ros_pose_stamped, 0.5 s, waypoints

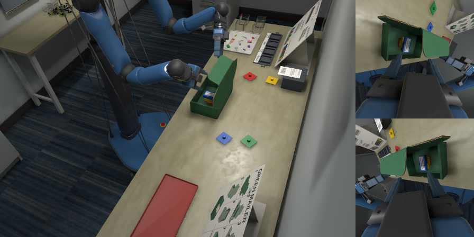R 539 -117 1051, 19 65 -73, -5 -74 -67, 66. L 539 104 1050, 19 -65 -74, 5 -74 67, 66. Base. Camera 969 -1069 1923, -36 58 -73, 89 44 -8
right_pose: {position: {x: 0.5387, y: -0.1167, z: 1.0509}, orientation: {x: -0.929, y: 0.058, z: -0.081, w: 0.356}}
right_gripper: {position: 0.0657}
left_pose: {position: {x: 0.5392, y: 0.1041, z: 1.0503}, orientation: {x: 0.930, y: 0.059, z: 0.082, w: 0.353}}
left_gripper: {position: 0.0663}
base: {forward: 0.0000, left: 0.0000, turn_left: 0.000}

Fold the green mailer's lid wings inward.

right_pose: {position: {x: 0.5885, y: -0.1582, z: 1.0545}, orientation: {x: -0.886, y: -0.349, z: -0.204, w: 0.227}}
right_gripper: {position: 0.0509}
left_pose: {position: {x: 0.5885, y: 0.1451, z: 1.0542}, orientation: {x: 0.886, y: -0.350, z: 0.206, w: 0.222}}
left_gripper: {position: 0.0515}
base: {forward: 0.0002, left: -0.0007, turn_left: 0.000}
